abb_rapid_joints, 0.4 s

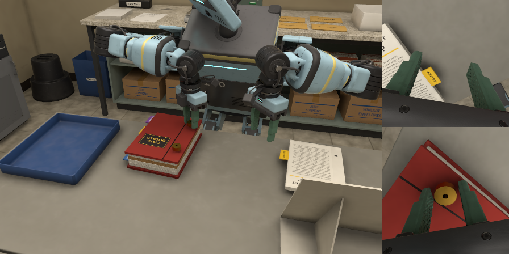R joints 143 23 -97 111 108 -84 122, 427 -50 84, 0 0 -100, 59 81 0, 34. L joints 134 40 -80 101 102 -105 -158, 505 192 143, 0 0 -100, -66 -75 0, 60. Torso joints 316. Base. Camera 1283 238 632, -80 -27 -53, -32 95 -1
T_ROB_R: MoveAbsJ [143.2,22.8,-97.4,111.2,107.7,-84.0,122.5], vmax, fine, tool0;
T_ROB_R: g_MoveTo 34.1;
T_ROB_L: MoveAbsJ [134.1,40.1,-80.2,101.1,102.2,-104.8,-157.8], vmax, fine, tool0;
T_ROB_L: g_MoveTo 60.0;
Set_torso [315.6];
Set_base [0.0,0.0,0.0];

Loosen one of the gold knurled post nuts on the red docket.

T_ROB_R: MoveAbsJ [145.5,22.5,-100.0,111.1,109.2,-81.8,149.7], vmax, fine, tool0;
T_ROB_R: g_MoveTo 0.1;
T_ROB_L: MoveAbsJ [134.0,40.1,-80.3,101.1,102.1,-104.7,-157.8], vmax, fine, tool0;
Set_base [-0.2,0.2,0.0];
